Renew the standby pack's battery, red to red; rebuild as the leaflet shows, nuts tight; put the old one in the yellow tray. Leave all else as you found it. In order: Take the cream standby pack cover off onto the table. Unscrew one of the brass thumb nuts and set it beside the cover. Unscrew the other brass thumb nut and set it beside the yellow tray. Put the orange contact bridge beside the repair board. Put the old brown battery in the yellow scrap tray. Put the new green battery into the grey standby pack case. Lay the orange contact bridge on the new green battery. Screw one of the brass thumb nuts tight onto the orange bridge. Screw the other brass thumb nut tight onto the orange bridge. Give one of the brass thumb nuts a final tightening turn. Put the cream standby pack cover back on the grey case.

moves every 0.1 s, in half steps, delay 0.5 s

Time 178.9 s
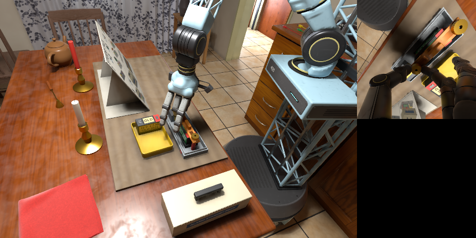C543 R514637412500600500450500413021t500476675i530596676m500520677r470595676e564481471

R502502500
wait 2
R500500500
R500500500500504500500t500511496i500499500m500484494
R500500500500516500500t500512496m500482494
R498500500500534500500t500513495m500481493
R498500500500564500500e507488471
R500500500500590500500
R500500500500604500500
R500500500500608500500
R500500500500608500500
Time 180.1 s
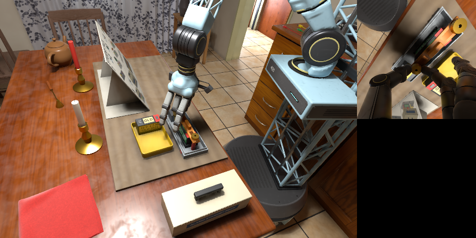C543 R514637412500600500446500416021t500477675i530595676m500521677r470595676e564481470

R500500500500608500500e513486454
R500500500500606500500
R500500500500606500500
R500500500500606500500
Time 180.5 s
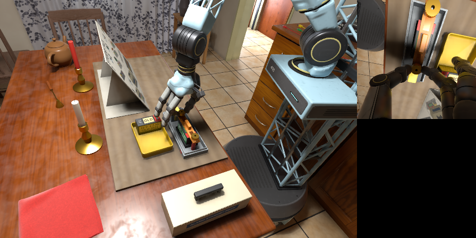C543 R514637412500600500410500457020t500477675i530595676m500520677r470595676e566478462

R500500500500608500500
R500500500500608500500
R500500500500606500500e513494456
R500500500500606500500
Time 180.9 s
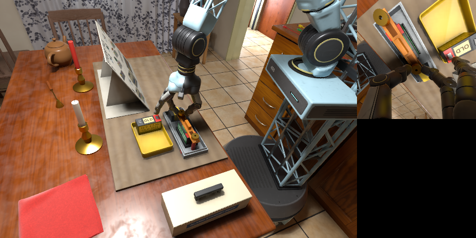C543 R514637412500600500405500532020t500477675i530595676m500520677r470595676e569474452

R500500500500606500500
R500500500500608500500e513498456
R500500500500608500500
R500500500500606500500
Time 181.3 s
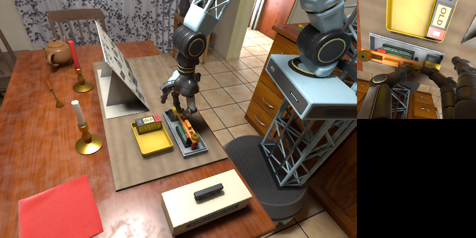C543 R514637412500600500454500589020t500477675i530595676m500521678r470595676e572472442

R500500500502602500500
R500500500502580500500
R500500500500552500500t500509497m500486495e510502465
R500500500500512500500t500503499m500495499
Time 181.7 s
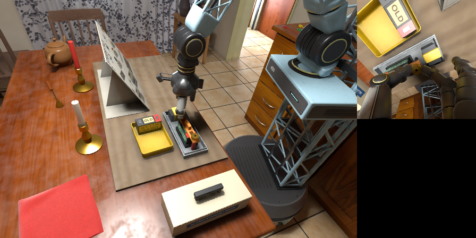C543 R514637412500600499528500596020t500477675i530595676m500521678r470595676e575472433

R500500500500474500500t500499500m500501500
R500498500500434502500
R500496502500408502500t500499500
R500496500500394500500t500499500m500500499
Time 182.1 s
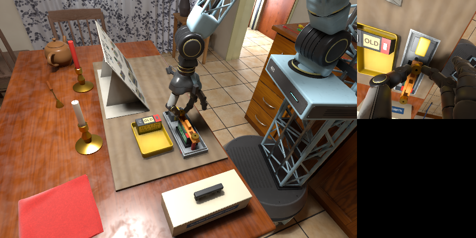C543 R514637412500600500583500556020t500477675i530595676m500521678r470595676e578472424

R500498500500392500500t500498500m500502500
R500500500500392500500t500498500m500502500e485500550
R500500500500394500500
R500500502500394500500i500502499r500502499
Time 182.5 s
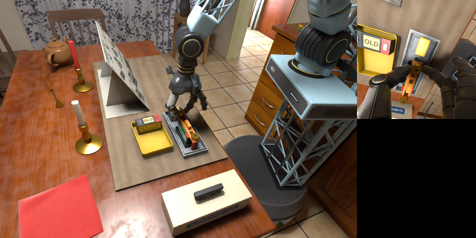C543 R514637412500600500576500565024t500475675i530595676m500523678r470595676e578472424

R500500500500392500500i500515492m500501500r500515491
R500500500500392500500t500499500i500517491r500517491
R500500500500394500500i500516490m500501500r500516490e484508552
R500500500500394498500i500515490m500501500r500515489
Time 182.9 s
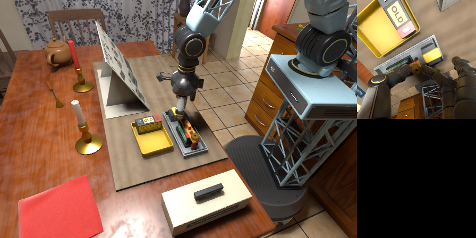C543 R514637412500600500510500600027t500474675i530595676m500524678r470595676e576471432

R500500502500394498500i500513490r500512490
R500500500500394500500i500510492r500510492
R500500500500394500500
R500502500500392500500i500505496r500503498e482516554
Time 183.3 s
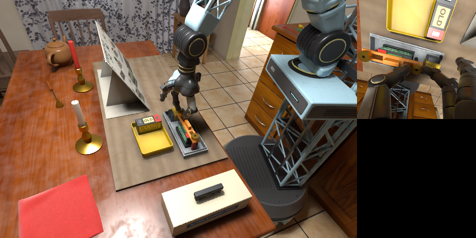C543 R514637412500600500438500579029t500473675i530606670m500525678r470606670e573472441

R500504502500392500500t500501500i500504496m500499500
R500502502500394500500t500504500m500495500
R500500500500398500500
R500500500500420500500t500504500m500495500e485520544
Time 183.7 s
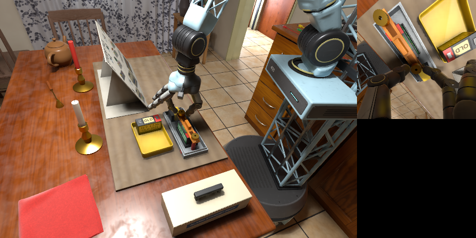C543 R514637412500600500401500514031t500472675i530621660m500526678r470622659e570474451

R500502500500450500500t500499500m500499500
R500500500500490500500t500504499i500498502m500492498r500499501
R500500500500526498500t500509497i500494505m500485494r500495504
R500500500500564498500t500511496i500493506m500483493r500491508
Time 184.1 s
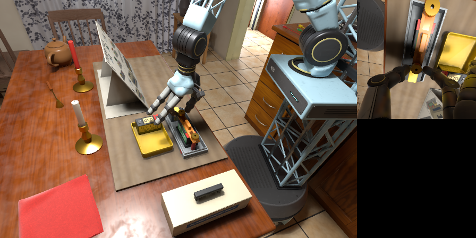C543 R514637412500600500419500442029t500473675i530624658m500525678r470625657e567477462

R500500500500592500500t500512496i500492506m500482493
R502498500500606500500i500492506m500481493r500492506
R502498500500608500500i500492506m500482493r500492506e517484452
R500500500500608500500i500492505r500492506
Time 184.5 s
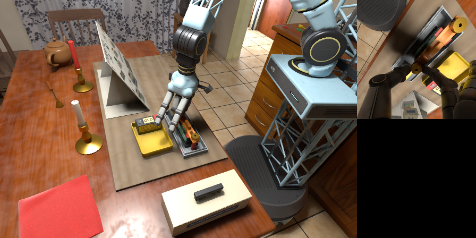C543 R514637412500600500447499415024t500475676i530624657m500522678r470625657e565480467

R500498500500608500500i500492505r500492505
R500498500500608500500i500492505r500496503
R500500500500608500500i500492505
R500498498500606500500i500492505r500498501e515490454
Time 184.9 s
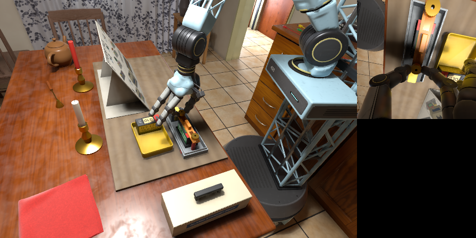C543 R514637412500600500410500457021t500476675i530615664m500520677r470616665e567476459

R500498498500606500500i500492504r500500499
R500498500500608500500
R500498498500608502500
R500498498500606502500e513496456
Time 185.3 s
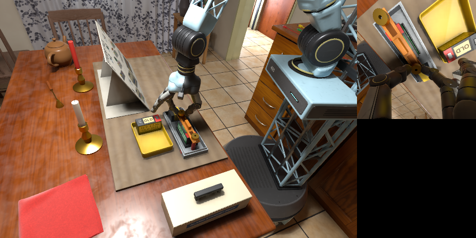C543 R514637412500600500405501532021t500476675i530606670m500520677r470606671e570474449

R500498500500606500500
R498500500500606500500
R498498500500608500500
R500498500500608500500
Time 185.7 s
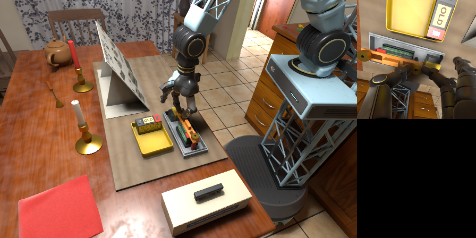C543 R514637412501600499454501589021t500476675i530597675m500520677r470602674e573472440

R500498500500602500500e512502458
R498498500500580500500
R498498500500552500500
R498498500500526500500
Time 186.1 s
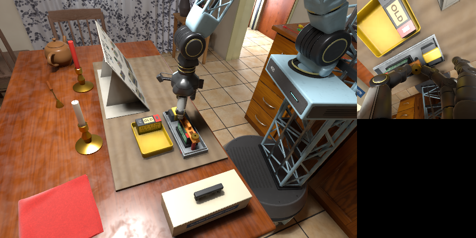C543 R514637412500600499528501596021t500476675i530596676m500521678r470602674e576472431

hold
hold
R500498502502482500500t500508497i500499500m500486495r500505497
R500498502502462500500t500503499m500495498r500502499
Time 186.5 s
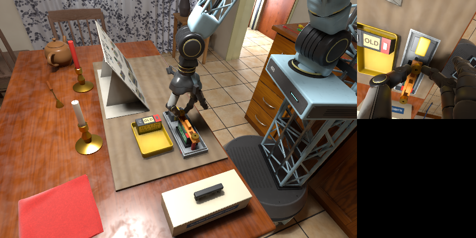C543 R514637412500600499583500556021t500476675i530596676m500521678r470602674e578472423

R500498502500432500500t500499500i500501500m500501500r500501500
R500496502500408500500i500501500r500499500
R500496500500394500500t500499500m500501500
R502498498500392500500t500499500
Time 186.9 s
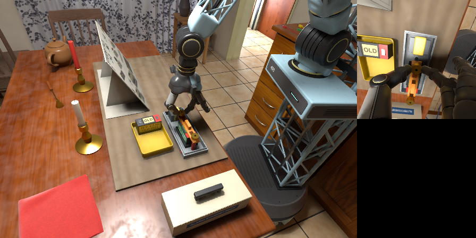C543 R514637412500600499589500545021t500477675i530596676m500521678r470602674e578472421

R502500500500392500500t500498500i500505497m500503500r500505497
R500500502500392500500m500503500
R500500500500392500500r500504498
R500500500500394500500i500508496m500501500r500507496
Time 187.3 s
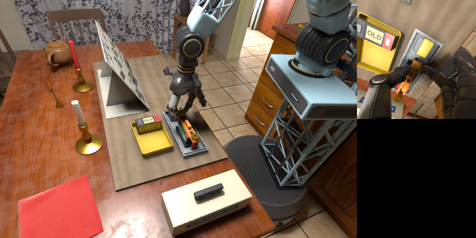C543 R514637412500600500563500578024t500475676i530596676m500522678r470602674e577472425

R500500500500394500500t500499500i500513492r500512492e486506554
R500500502500394498500i500515490r500511492
R500500502500394498500i500515490
R500500500500394500500i500511492r500505496
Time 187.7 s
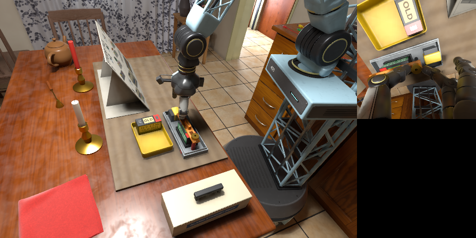C543 R514637412500600500491500600028t500473676i530599674m500525678r470605672e575471433

R502500500500392500500i500508494r500505495
R500500500500392500500r500505495
R500502502500394498500i500504496r500505496
R500502500500394498500t500501500m500498500r500506494e480518557
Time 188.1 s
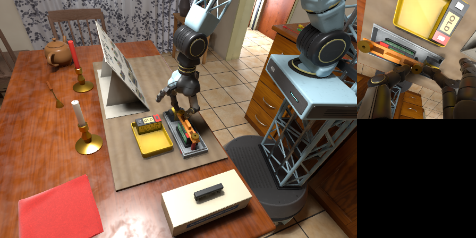C543 R514637412500600500425500566030t500472676i530611667m500526678r470615665e572472443

R500502500500394500500t500505500i500502498m500495500
R498500500500398500500
R500502500500420500500t500505500m500495500
R500500500500450500500t500505500m500500499e489514531
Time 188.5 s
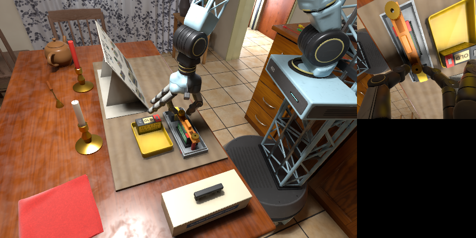C543 R514637412500600500400500495031t500472676i530622659m500526678r470618662e570474452

R500500500500490500500t500504499i500502498m500493498r500504496
R500500500500526500500t500509496i500498501m500485494r500501499
R500500500500564500500t500513495i500494505m500478492r500497503
R500500500498592500500i500492506r500494504
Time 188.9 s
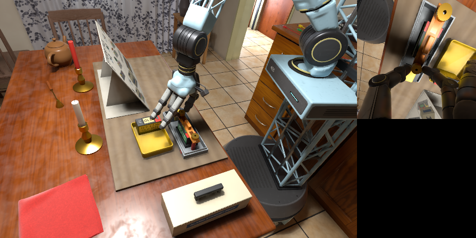C543 R514637412500600500430500428025t500475676i530622660m500523678r470620661e566477462

R500500500498606500500i500494504r500494504
R500500500500608500500i500496503r500494504
R500500500500608500500i500499501r500492505
R500498500500608500500r500492505e513488456
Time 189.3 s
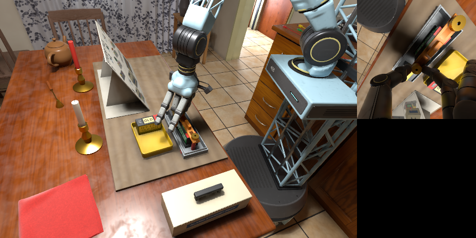C543 R514637412500600500441500419022t500476676i530620661m500522678r470618663e565479465

R500500500500606500500r500492505
R500500500500606500500r500493504
R500498500500608500500
R500500500500608500500
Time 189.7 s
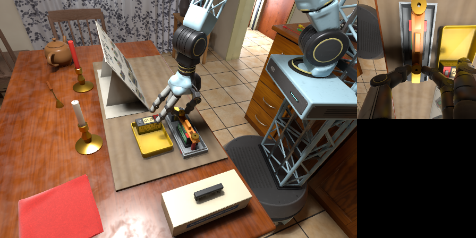C543 R514637412500600500403500476021t500477676i530607671m500521677r470611668e568475455

R500500500500606500500
R500500500500606500500t500513495i500499500r500498501
R502500500500606500500e514498460
R500498500500608500500
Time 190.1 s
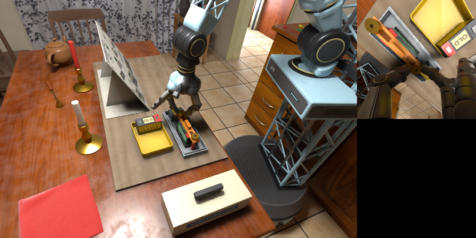C543 R514637412500600500413500549021t500477676i530609670m500521677r470602673e571473445

R500500500500608500500i500495503
R500500500500606500500i500493504r500499500
R500500500500606500500
R500500500500602500500
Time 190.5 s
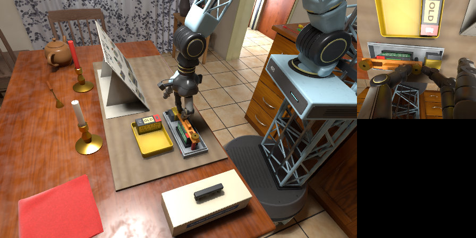C543 R514637412500600500472500596021t500477676i530608670m500521677r470599675e574472436

R500498500500580500500i500497501r500498501e509502469
R500498500500550500500t500510497i500498501m500485495
R500500502502510500500t500503499i500501500m500495499r500499500
R502500500502474500500t500499500i500502499m500501500r500501499
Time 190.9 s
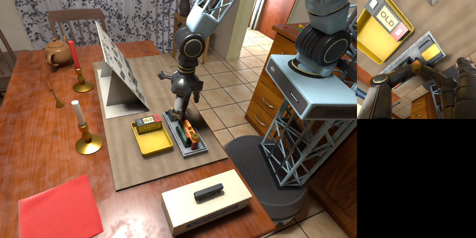C543 R514637412500600499546500589021t500477675i530604672m500521677r470598675e577472427

R500498500500436500500
R500496502500408500500
R500496502500394500500t500499500m500500499r500501500
R502498500500392500500t500497500m500502500e488496552
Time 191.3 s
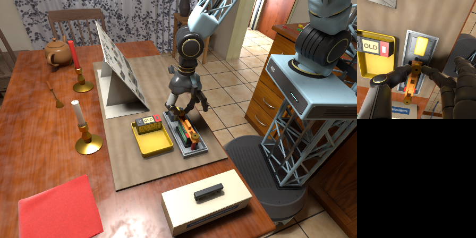C543 R514637412500600499587500550021t500477675i530599675m500521678r470596676e579472420

R500500500500392500500m500503500
R500500500498392500500
R500500500498394500500i500508495r500509495
R500500502500394500500i500516490m500501500r500517490
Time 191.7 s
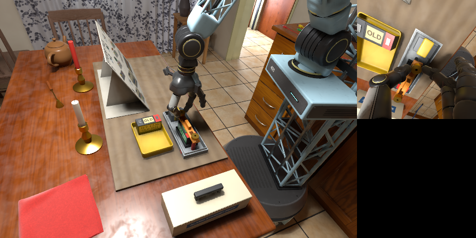C543 R514637412500600500563500578025t500475676i530601674m500523678r470597675e578472424

R500500502500394500500i500516489r500516490
R500500500500394500500i500515489r500516489e486506552
R500500500500394500500i500510492r500512491
R500500500500392500500r500509493
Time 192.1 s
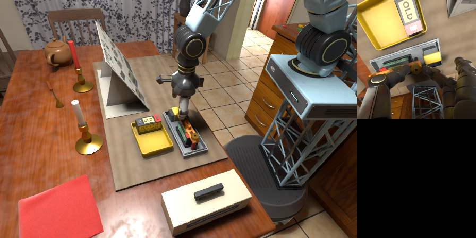C543 R514637412500600500490500600029t500472676i530601674m500525678r470597675e575472433

R500500500500392500500i500503497r500505496
R500500500500394500500
R500502502500394498500i500501499e482516554
R500504500500394498500t500502500m500499500
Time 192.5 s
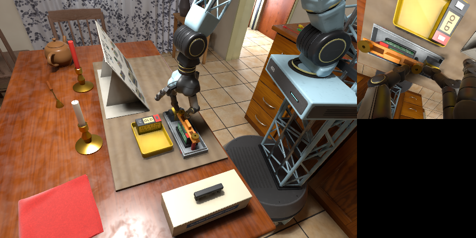C543 R514637412500600500425500566031t500472676i530617663m500526678r470615665e573472442

R500502502500394500500t500505500m500496500
R500500500500398500500e484518554
R500500500500420500500t500505500m500496500
R498502500500448500500t500501500m500499500
